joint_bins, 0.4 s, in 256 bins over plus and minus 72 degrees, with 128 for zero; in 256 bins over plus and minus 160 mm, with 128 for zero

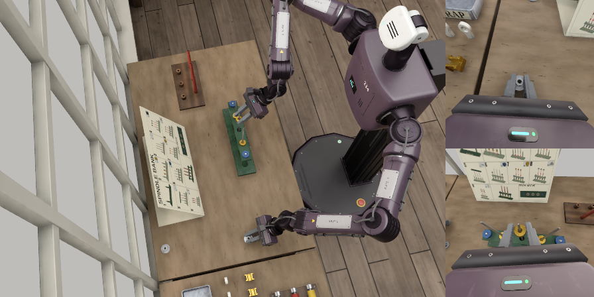R joints 107 35 -116 118 -52 -37 -24, 550 -78 222, 70 12 -70, 17 -99 0, 26. L joints 77 60 -122 88 -4 -23 -74, 605 354 22, 71 0 -71, 0 -100 -1, 15. Torso joints 770. Base. Camera 743 692 1744, -6 -39 -92, -98 21 -2

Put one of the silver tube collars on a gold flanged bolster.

115 125 119 121 148 117 115 0 128 128 128 128 128 128 128 1 128 128 128 128
